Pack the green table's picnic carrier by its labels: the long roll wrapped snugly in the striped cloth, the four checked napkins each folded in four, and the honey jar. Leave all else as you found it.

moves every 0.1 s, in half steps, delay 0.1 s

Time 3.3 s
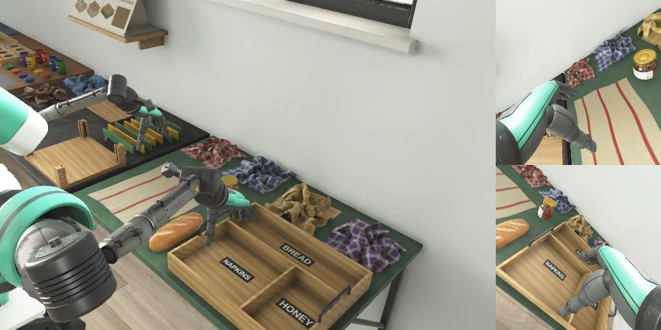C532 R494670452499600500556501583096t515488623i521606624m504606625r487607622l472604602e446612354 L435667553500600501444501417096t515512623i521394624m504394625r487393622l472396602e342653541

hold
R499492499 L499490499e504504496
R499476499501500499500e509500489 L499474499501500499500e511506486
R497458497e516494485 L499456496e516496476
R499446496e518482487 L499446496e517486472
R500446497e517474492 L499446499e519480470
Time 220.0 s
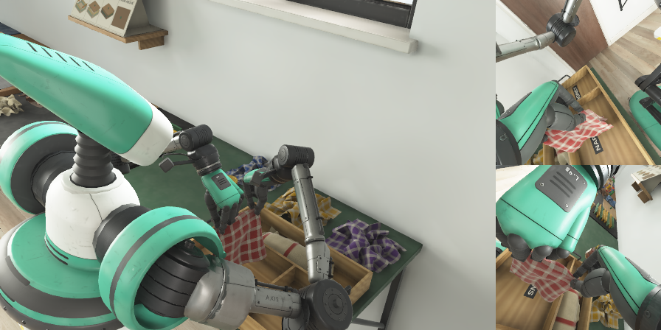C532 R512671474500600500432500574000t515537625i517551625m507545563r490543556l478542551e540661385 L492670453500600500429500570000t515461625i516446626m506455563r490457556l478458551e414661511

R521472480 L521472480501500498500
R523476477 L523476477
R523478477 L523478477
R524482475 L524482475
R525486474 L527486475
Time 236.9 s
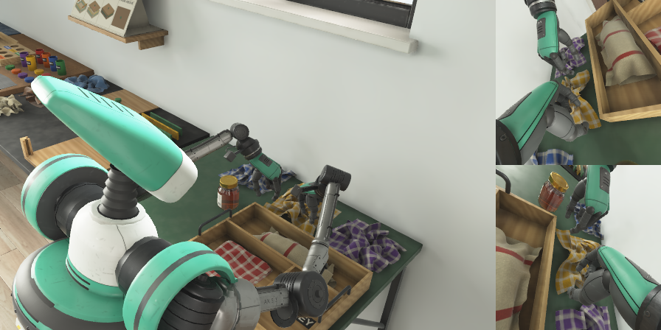C532 R553702510507600503464500593022t515521625i515572626m507544574r490540566l479539560e536681413 L525701533502600504409500542022t515479624i515427625m506456574r490459566l478461560e430681513

Re532464478
R500500500e528460480
R500498500e524458483
Re522458486
Re518464488
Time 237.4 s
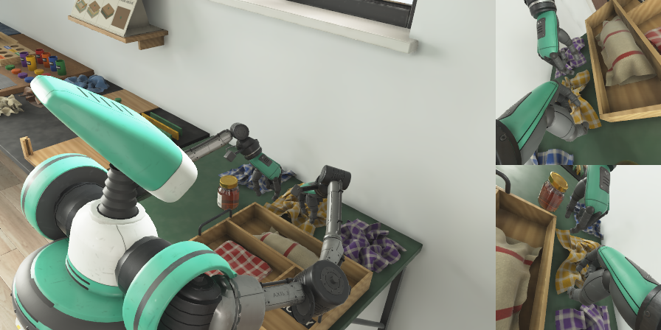C532 R553702510507600503464500593022t515521625i515572626m507544574r490540566l479539560e544671407 L525701533502600504409500542022t515479624i515427625m506456574r490459566l478461560e430681513

hold
hold
hold
R499504502500496500500 L502504501
R499512502500492500500 L503510502499500502500
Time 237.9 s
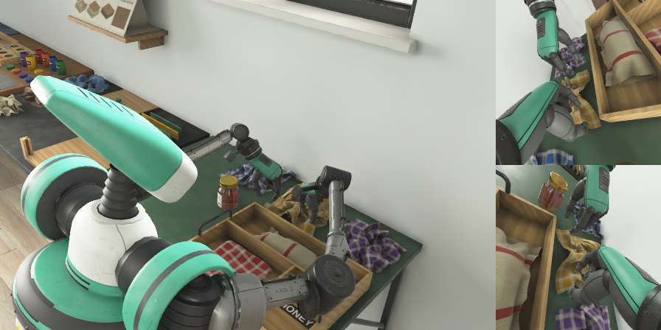C532 R553702510507600503464500593022t515521625i515572626m507544574r490540566l479539560e546666406 L525701533502600504409500542022t515479624i515427625m506456574r490459566l478461560e430681513

R498518503499488502500 L508520503
R497524505498482503500 L509524504497500501500
R497526505498478503500 L509526504496500502500
R497526505498478503500 L507526505496500502500
R498526503499480502500 L505526503496500502500
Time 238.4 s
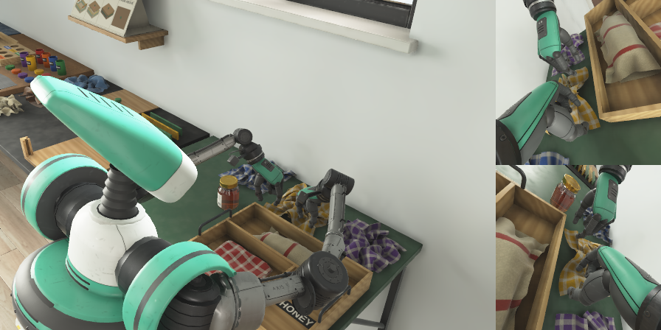C532 R552708511504600502450500587022t515521625i515572626m507544574r490540566l479539560e544668410 L527707534500600502409499542022t515479624i515427625m506456574r490459566l478461560e433681512

R499526502499480502500 L504526501
R499526502500482500500 L504526501
R499526502500486500500 L503526502
R499522502500490500500 L502522501
R500516500500494500500 L500514500
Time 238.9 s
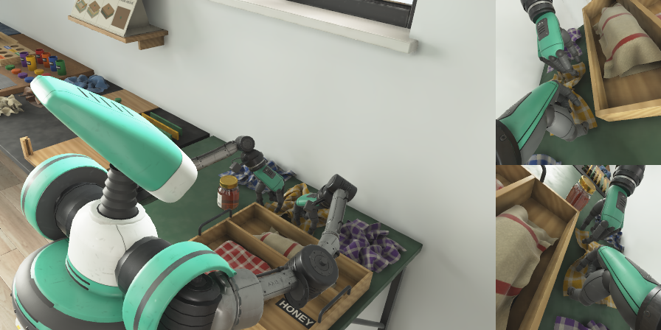C532 R552715512503600502437500578022t515521625i515572626m507544574r490540566l479539560e540669416 L528714534500600500409499542022t515479624i515427625m506456574r490459566l478461560e434682511

R500508500500496500500 L498506499
L498502499
R500498500
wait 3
R498500499 L500500500
R498502499 L500502500
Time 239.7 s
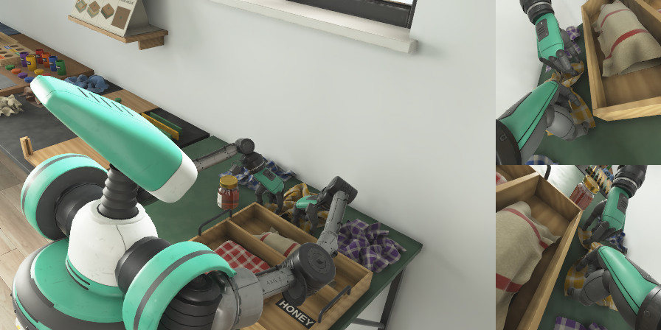C532 R552717512503600502435500576022t515521625i515572626m507544574r490540566l479539560e539669417 L528716534500600501409499542022t515479624i515427625m506456574r490459566l478461560e434683510

R500506500 L501504498
R500506500 L501506498
R500504500 L500506500
R500506500
R500506500i499500500 L498506499
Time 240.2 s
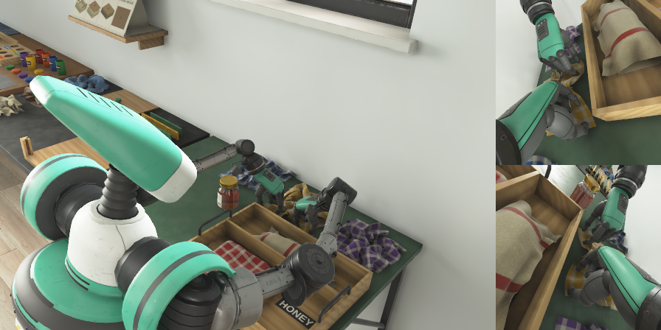C532 R552717512503600502435500576022t515521625i515572625m507544574r490540566l479539560e538669418 L528716534500600501409500542022t515479624i515428625m506456574r490459566l478461560e434683510

hold
Li499500501
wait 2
Rt500506500i500495500 Lt500496500i500504500
Li500506500
Ri500494500 Li500507500
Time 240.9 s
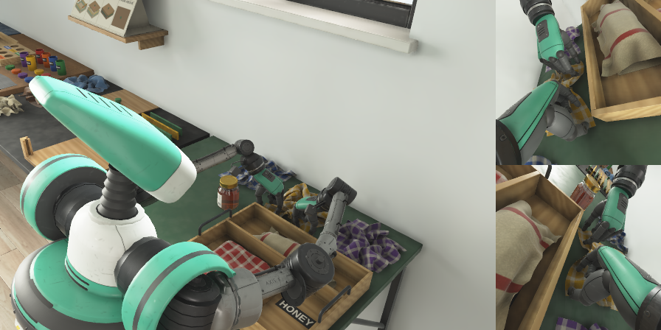C532 R552717512503600502435500576020t515523625i515571626m507544574r490540566l479539560e538669418 L528716534500600500409500542020t515477624i515429626m506457574r490459566l478461560e434684510

Rt500505500i500494500 Lt500497500
Rt501505500i501494500 Lt500497500i501508499
Rt501505500i501493500 Lt500497500i501508499
Rt500505500i501492500 Lt500497500
Rt500504500i501492499 L499506502t500497500i501505500
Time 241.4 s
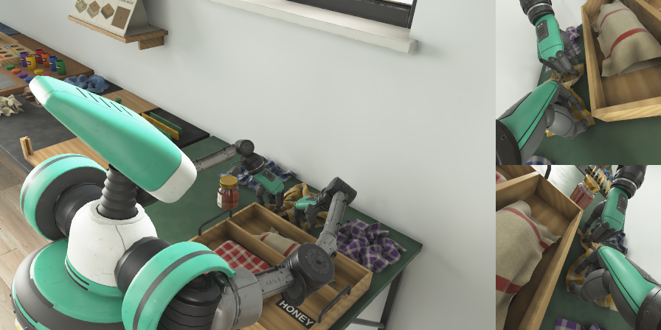C532 R552717512502600503435499576010t515530625i515566626m507544574r490540566l479539560e538669418 L528716534500600500409500542011t515473624i515437625m506457574r490459566l478461560e434684510

Rt500505500i501491499 Lt500496500i501504500
Rt500505500i501491499 Lt500496500i501504500
Rt500505500 Lt500496500i500505500
Rt500505500i501493500 Lt500496500i500505500
Rt500505500i501493499 Lt500496500i500505500
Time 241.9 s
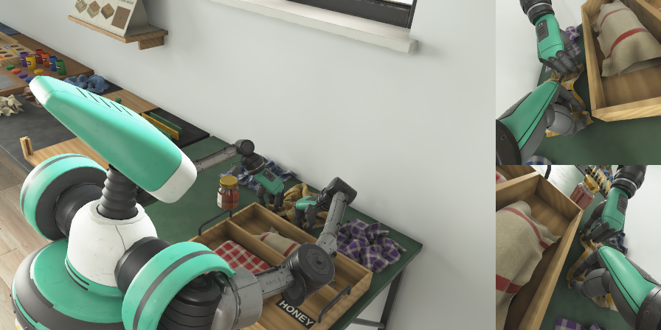C532 R552717512502600503435499576000t515537625i516557626m507544574r490540566l479539560e538669418 L528716534500600501409500542003t515468624i516443626m506456574r490459566l478461560e434684510

Rt500506500i501492499 Lt500496500i501506500
Rt500507500i501492498 Lt500496500i501506499
Rt500505499i500496499 Lt500495500i501506499
Rt501510497i502489497m500500499r500500499l500500499 Lt500494500i501506499
Rt502517493i503482493m500500497r500500497l501500497
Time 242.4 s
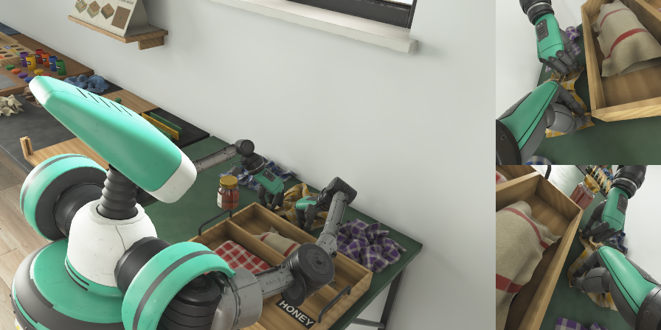C532 R552717512503600503435500576000t515540626i516554626m507544574r490540566l479539560e538669418 L528716534500600501409500542000t515465625i517447626m506456574r490459566l478461560e434684510

Rt502521491i504478491 Lt500495499
Rm500500497r500500497l501501497 Lt501488496i502510496m500500498r500500498l500500498
Rm500500497r500500497l501501497 Lt502482493i503516493m500500497r500500497l501500497
Rt502521492m500500497 Lt502480492i503518492m500500497
Rm500500497r500500497l500500498 L502506501t502483493i503516493m500500497r500500497l501499497
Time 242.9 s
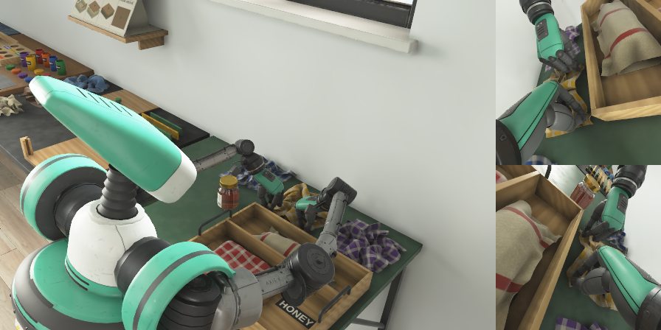C532 R552717512503600502435500576000t515540625i516553626m507544570r491540561l479540555e538669418 L528716534500600501409500542000t515461624i517452624m506456572r490459564l479461558e434684510

Rm500500497r500500497l500500498 Lm500500497r500500497
R499506502m500500497l500500498 Lm500500497l501500498
Rm500500497r499501498l500501498 Lm500500497r500500497l500500498
Rm500500497r499501498 L502506501m500500497l500500498
Rm500501498l500501499 Lm500500497r500499497l500500498
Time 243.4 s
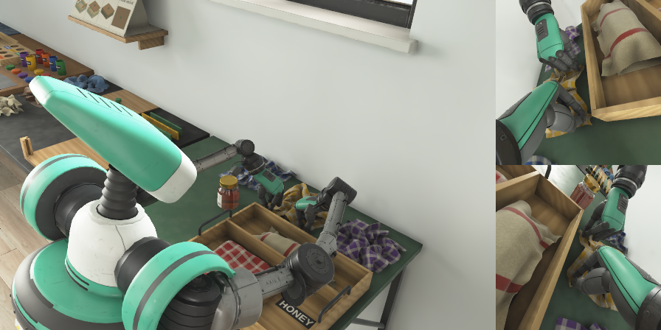C532 R552717512503600502435500576000t515540625i516553626m507544565r490540558l479540552e538669418 L528716534500600501409500542000t514461624i517452624m506456568r490460560l479460554e434684510

Rm500501498r500501499l500501499 Lm500500497l500499498
R499508502 Lm500500497r500499498
Rr500502499l500501499 L502508501m500499498
Lr499499499l500499499
R499506502 Lm500499499r499499499
L503506499l500499499
Lr500499499
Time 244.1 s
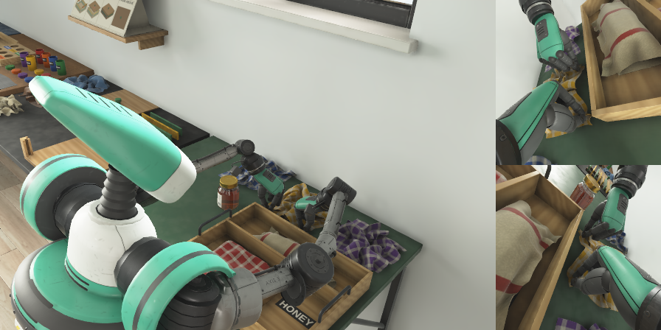C532 R552717512503600502435500576000t515540625i516553626m507545563r490543556l478542551e538669418 L528716534500600501409500542000t514462624i517453624m506455563r490458557l478459551e434683510

hold
R500508500
hold
L500508500
R500506500
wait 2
R502498501500502500500 L501498503
R503488502 L502488504498498499500
R504472501501504498500 L501472506
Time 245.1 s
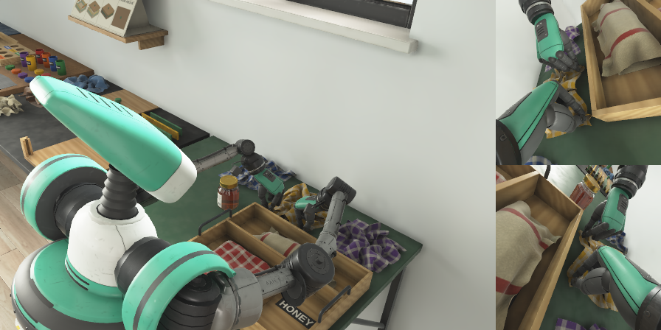C532 R552717512503600502436500577000t515540625i517553626m507545563r490543556l478542551e538669418 L528716534500600501409499542000t514461624i517453624m506455563r490457556l478458551e435683510

R502458497502506497500 L498458506502502497500
R506454492505506496500 L494454508507504497500
R510456490505506496500 L492456512507502497500
R511458491503504495500 L493458514507502497500
R510458492503504495500 L493458514507502497500i503514494
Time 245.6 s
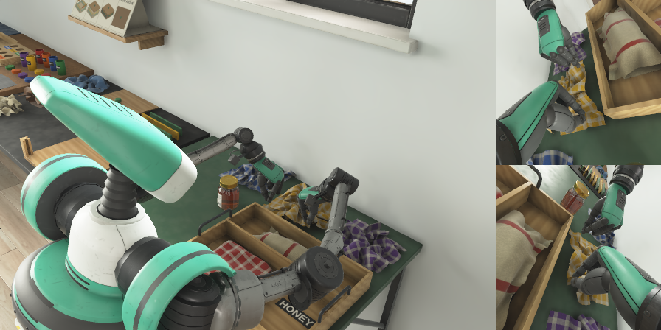C532 R554707511506600505440500580000t515540625i517553626m507545563r490543556l478542551e542667413 L528706537502600504410500543000t514461624i517453624m506455563r490457556l478458551e434680512

R511458491503504495500 L491458513507502497500
R512458489505504493500 L489458512505502496500t503482494
R512456489505506493500 L489458512507502497500t502488497i501507497m500499499r500499499l500500499
R510458492505506493500 L489456512508504496500t502496499i501500500
R508458491505506493500 L489458512509504494500t501497499i500498500m500501503r500501503l501501502
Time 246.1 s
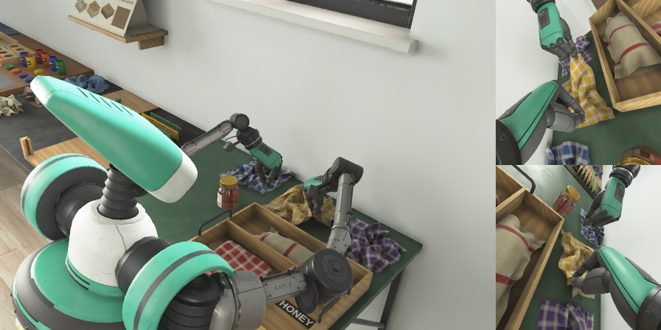C532 R557695509512599508443500582000t515540625i517553626m507545563r490543556l478542551e545664409 L525695540505599510411500545000t513461624i517452625m506455562r490457555l478458550e433677514

R508458491505504493500e512482482 L490458510511502495500t502496498i501501499m500502505r500502504l501502504
R510458490505506493500 L489458509511502495500m500502505r500502504
R508460491505506493500 L489458509511504495500
R506466492503504495500 L492466509508502496500t501496499r500500501
R503474495502502497500 L494476505505502496500m500500501
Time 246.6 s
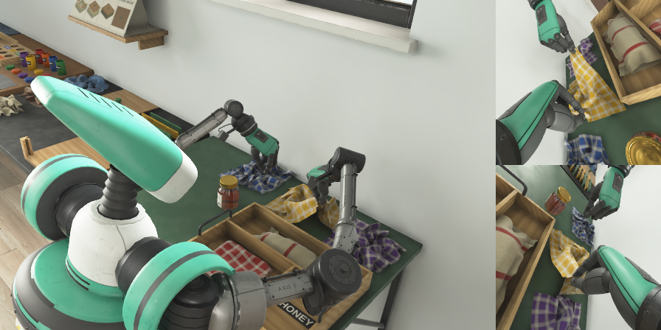C532 R560685507519597512447500585000t515540625i516553626m507545563r490543556l478542551e548660404 L523683544511598519412500547000t514461624i518449625m506457567r490459560l478460554e431674517

R502488497501502498500 L496488502
R501496498
hold
L500500500
hold
Ll500500501
Lt501497499
L499502497i501502500r500500501
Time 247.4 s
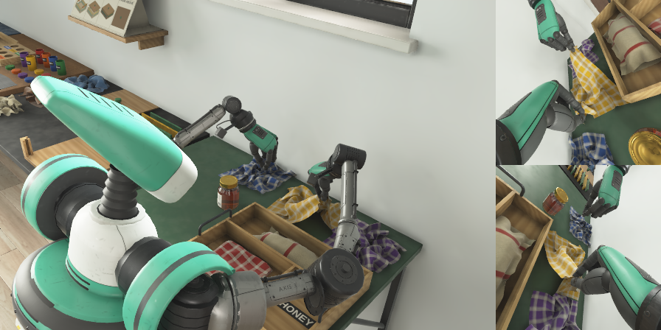C532 R560682506520597512448500586000t515540625i516553626m507545563r490543556l478542551e549659403 L522681544512597520412501548000t514460624i518449625m506456568r490459560l478460555e430673517

L503506492498500503500t500505500i499494501m500500502r500500502l501500502
R499502502 L506512487495502504500t500515501i498483502m500500505r500502503
R499506502 L511520481492504504500t500520500i498477500m500500506r500502504l500500502
R497508501499500502500 L513528477490506508500i498482500l500500502
R497508501 L511530476490506508500r500500502
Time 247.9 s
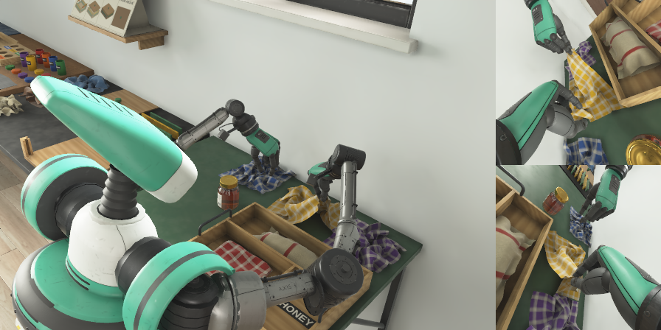C532 R560683507520597512448500585000t515540625i516553626m507545563r490543556l478542551e549660404 L524685541509598516413500550016t514475624i516432626m506457573r490460564l478460557e431673517

R497508501499500502500 L510530478490506508500t501503500r500499502l500500502
R497508501499500502500 L510532478488506506500
R497508501499500502500 L511532481489506505500t501500500
R499508502499500502500 L510536482492506504500t500499500l501501501
R498508503498500503500 L510536482495506504500i500500499
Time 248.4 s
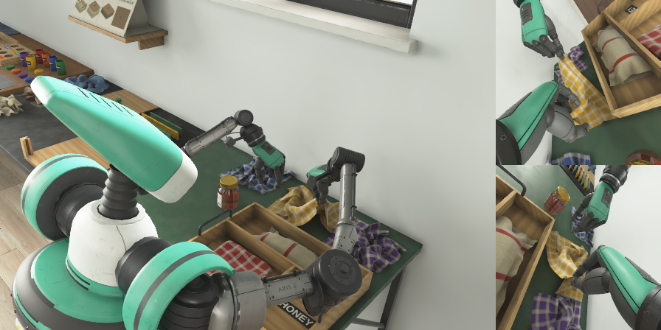C532 R560686507518598511448500585000t515540625i516553626m507545563r490543556l478542551e549660404 L527693535504600506416500555024t515481624i515426626m506457574r490460566l478460559e436674514

R498508503 L507536483496506502500i500501499
R496508502499500502500 L507536483496506502500
R496508502499500502500 L507536486498508503500
R499508502 L506538487498508503500
R499508502499500502500 L504540491496506502500
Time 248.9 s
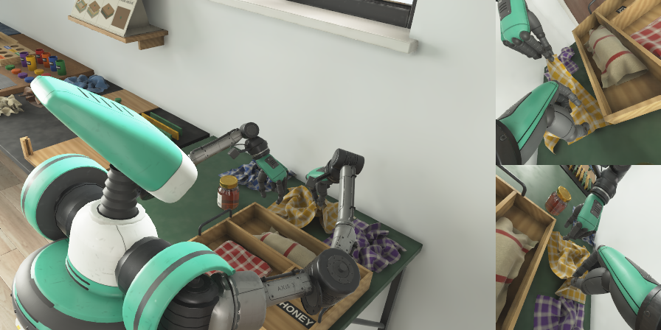C532 R559688508516598510448500585000t515540625i516553626m507545563r490543556l478542551e548661405 L529703531501600503420499560023t515480624i515427625m506457574r490460566l479461560e439677511

R499508502 L501540491496506502500
R498508499 L500538493
R499506497 L501536496
R501504498 L499530497
R500502500 L498522499
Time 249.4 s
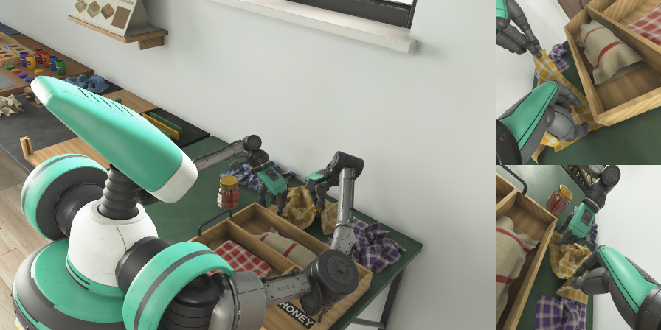C532 R559690508516598509448500585000t515540625i516553626m507545563r490543556l478542551e548662406 L529714529500600500422499563023t515480624i515427625m506457574r490460566l479461560e440680509

hold
hold
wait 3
L500500500
L500504500
hold
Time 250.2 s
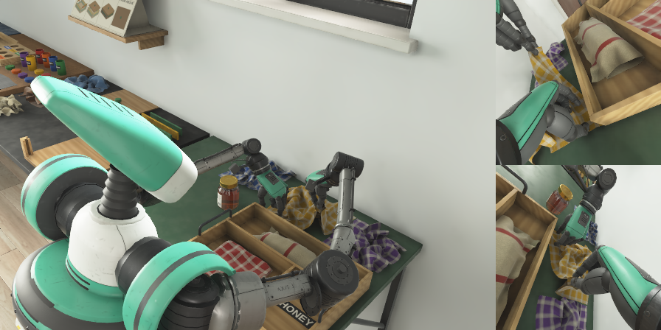C532 R559690508516598509448500585000t515540625i516553626m507545563r490543556l478542551e548662406 L529716529500600500422499562023t515480624i515427625m506457574r490460566l479461560e439681509

L499504497i499499500
L499504497t500496500i500503500r500500499l500500499
L500506500t501492499i501507499m500500497r500500497l500500498
L499508502t501489498i501510498l501500497
Lt501492499i501508499m500500497r500500497
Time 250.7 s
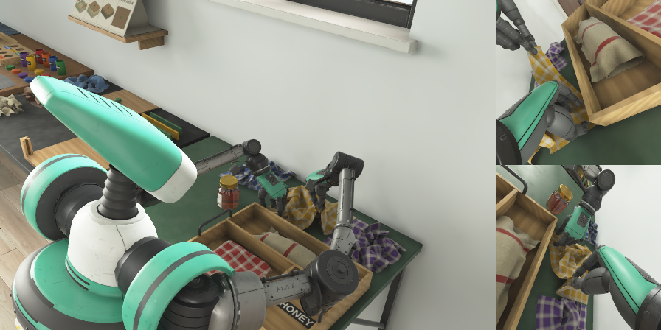C532 R559690508516598509448500585000t515540625i516553626m507545563r490543556l478542551e548662406 L529717529500600501422500562017t515476624i516430625m506457573r490460565l479461559e440681509

Lt500497500i500502500m500500497r500500497l501500497
Lt500501501m500500497r500500497
Lm500500497
Lt500496500i500504500r499499498l500499499
L498506499t501490498i501510498m500499498l500499499
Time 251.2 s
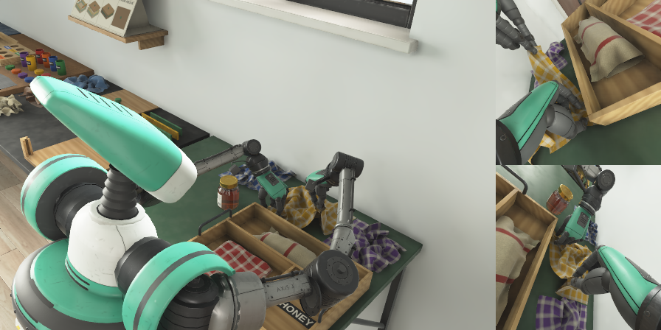C532 R559690508516598509448500585000t515540625i516553626m507545563r490543556l478542551e548662406 L529717529500600501422500562010t516471623i516435624m506457568r491460561l480461555e440681509

Lt501487497i501513497m500500497r500499498l500499498
Lt501488497i501512497r500499497
Lt501492498m500500497l500499498
Lt500492498i501507498m500499498l500499498
L500504500i501507498r500499498
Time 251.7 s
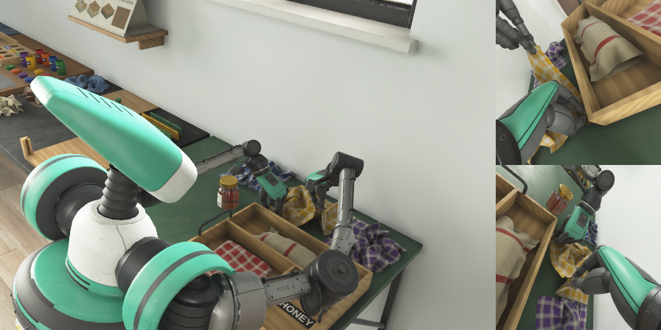C532 R559690508516598509448500585000t515540625i516553626m507545563r490543556l478542551e548662406 L529717529500600501422499562000t516461622i517445623m507456564r490459558l479459553e439681509

L500506500t500492497i501508497m500499499l500499499
Lt501491497r500499499
Li502509497
hold
hold
Lt500490497i501510497
hold
hold
Lt501489496i502510496
Lt501488496i502511496
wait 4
L500498500
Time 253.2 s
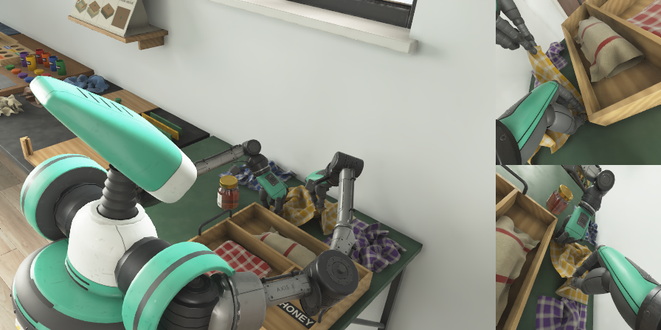C532 R559690508516598509448500585000t515540625i516553626m507545563r490543556l478542551e548662406 L529717529500600501422500562000t516461623i517446624m507455563r490458556l478458551e440681509

L501494503
L502486504
L501478506t501488496i502512495
L501474506500498500500
L500474507501496498500
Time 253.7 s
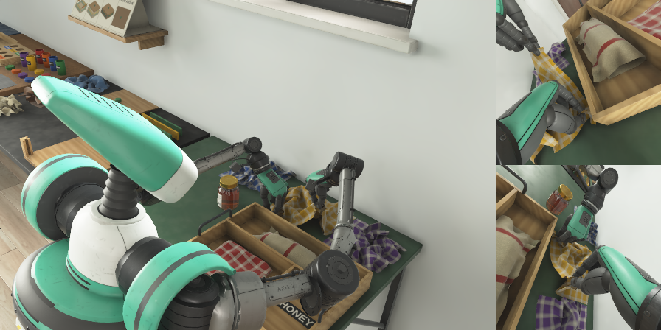C532 R559690508516598509448500585000t515540625i516553626m507545563r490543556l478542551e548662406 L529714530500600501422499563000t516461623i517446624m507455563r490458556l478458551e440680509

R500500500 L502476508502496497500
L500476510504496498500t501487495
L500480507
L499486504501498498500
L501494503
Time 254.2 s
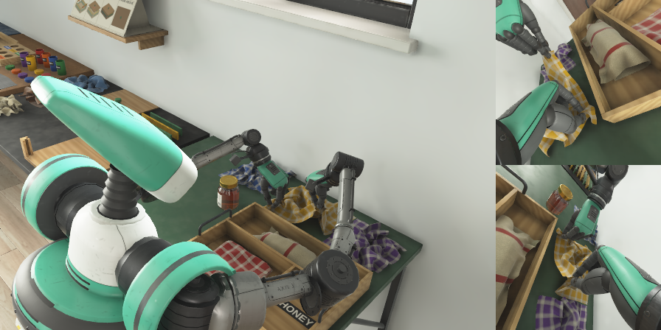C532 R559690508516598509448500585000t515540625i516553626m507545563r490543556l478542551e548662406 L530709532501600502420499560000t516460623i517445624m507455563r490458556l478458551e440678510

hold
hold
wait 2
R500498500 L497492505503500499500
R500496500 L494484508503498499500
R499494497 L491472513504496498500
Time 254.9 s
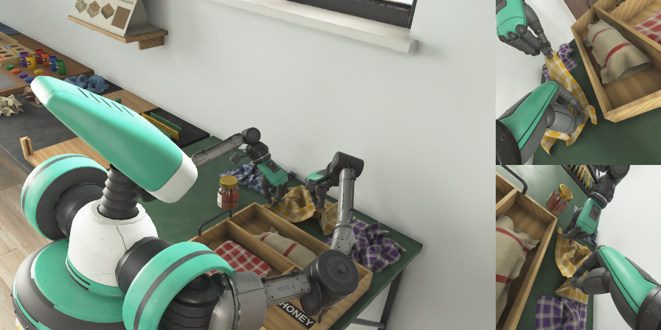C532 R559690508516598509448500585000t515540625i516553626m507545563r490543556l478542551e548662406 L530707532502600503420500560000t516460623i517445624m507455563r490458556l478458551e440678510

R499492497501500498500 L489466516505496496500
R501490498 L488462518506496495500
R501490498501500498500 L488462518506494495500
R499488497501500498500 L488462518508494496500
R499488497501500498500 L489462516508496496500
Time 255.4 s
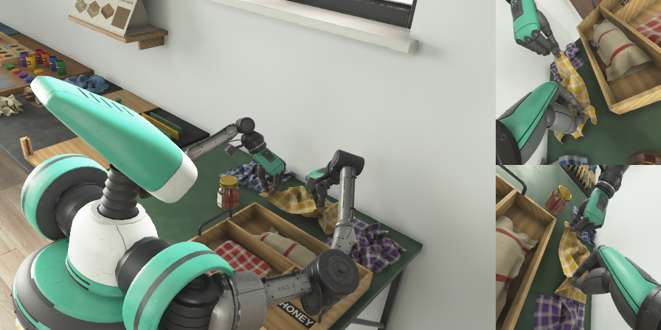C532 R559688508516598510448500585000t515540625i516553626m507545563r490543556l478542551e548662405 L527698537505600508417500556000t516460623i517445624m507455563r490458556l478458551e436676513

R501486498501500498500 L489460516508496496500
R501486498502500497500 L488460514506496495500
R501482498 L488460514506496495500
R501482496501500498500 L487460513508498496500
R501480496501500498500 L488460511507498497500
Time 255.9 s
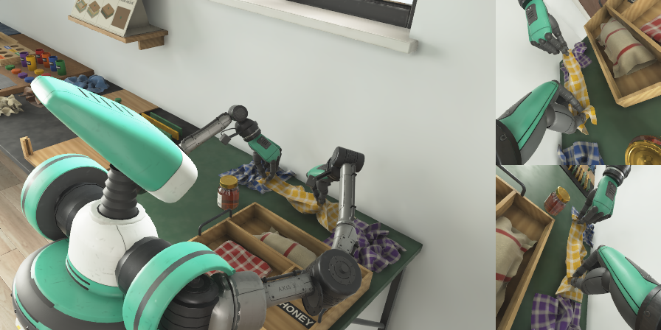C532 R559685507518598511448500585000t515540625i516553626m507545563r490543556l478542551e548661405 L524688542509598515415500553000t516460623i517445624m507455563r490458556l478458551e433674515

R502480497502500497500 L488462511507498497500
R501482498 L489468509507498497500
R501488498 L491476506505498496500
R501492498
L499496502
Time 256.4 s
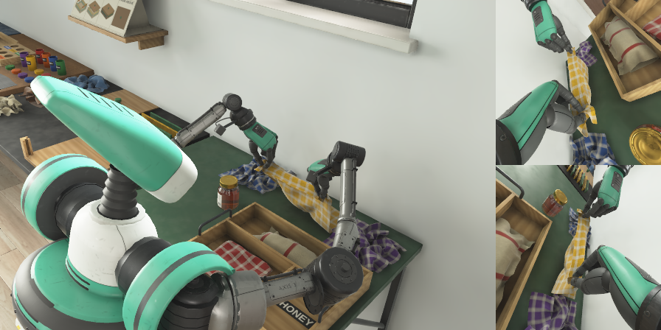C532 R560680507520597513448500585000t515540625i517553626m507545563r490543556l478542551e549659404 L522679544512597521414500551000t516460623i517445624m507455563r490458556l478458551e431672517

hold
R501500498
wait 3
R501492498 L498492499
R499474497501500498500e487494505 L498476499e500476493
R499454497e475484512 L498456499501500498500e501454484
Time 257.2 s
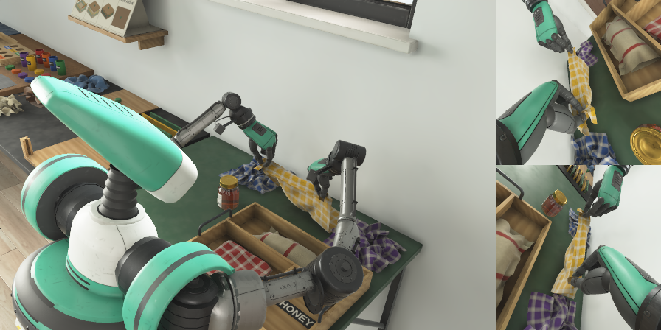C532 R560680507520597512448500585000t515541625i517553626m507545563r490543556l478542551e549659404 L521678544512597521414500551000t516460623i517445624m507455563r490458556l478458551e431671517

R498442496501500498500e468468515 L497440498e504440481
R496446495e470462516 L495444497e506442480
R500454500e472460512 L497452501e505444482
R502462501e474460509 L501460503e504446483
R502466501e474462509 L501466503e504450483
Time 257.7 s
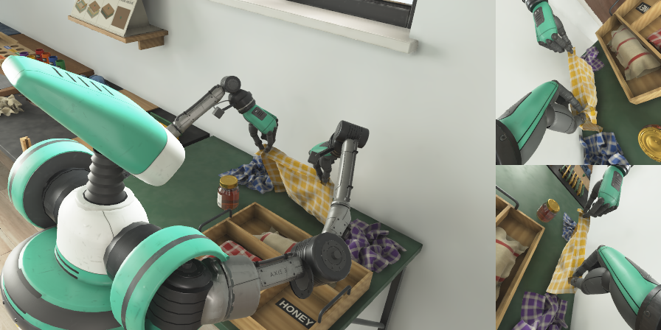C532 R559665506521597513448499585000t515541625i517553626m507545563r490543556l478542551e542650408 L521664544513597521414501551000t516460623i517445624m507455563r490458556l478458551e432657513

R502470501e473464511 L502470501e505452482
R501482498e474472509 L500484500501500503500e504462483
R501498498497500501500e486490507 L500498500e502484489
Re494502505 Le502502497
hold
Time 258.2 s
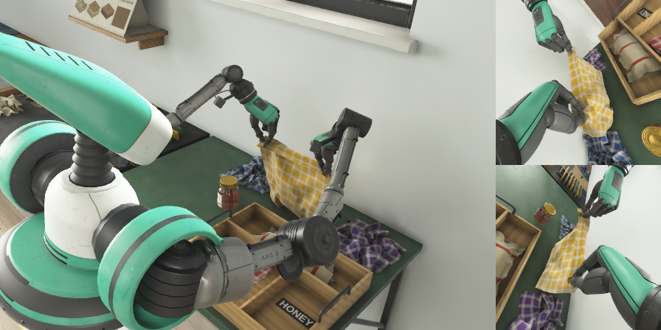C532 R560659506520597513448500585000t515541625i517553626m507545563r490543556l478542551e535643410 L521658544512597521414499551000t516460623i517445624m507455563r490458556l478458551e434646509

hold
hold
hold
L497494501
hold
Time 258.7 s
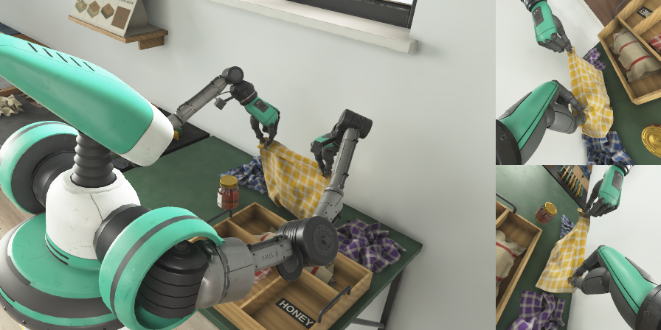C532 R560660507520597512448500585000t515541625i517554626m507545563r490543556l478542551e535643411 L522660544512597521414499551000t516460623i517445624m507455563r490458556l478458551e434647509

hold
R500496500
hold
hold
R498484499503500495500 L498484499504498498500
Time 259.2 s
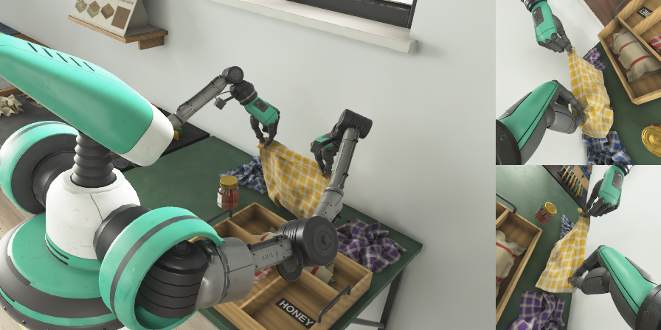C532 R560660507520597512448500585000t515541625i517554626m507545563r490543556l478542551e535643411 L522659544512597521414499551000t516460623i517445624m507455563r490458556l478458551e434647509

R497470498506502492500 L498472499509498494500
R495456494509502487500 L495456497514498490500
R493446493512502482500 L493444493517498490500
R490442490512502479500 L491440489520498489500
R488442489512504479500 L489440488520496489500
